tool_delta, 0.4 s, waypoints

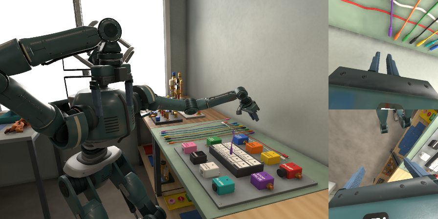R -149 152 592, 0 100 0, 55 0 83, 110. L 549 415 1214, 54 82 19, -34 1 94, 19. Base. Camera 519, -1 27 96, 100 3 0

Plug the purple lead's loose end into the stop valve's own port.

R500500500 L526505528498480498504 B500500500
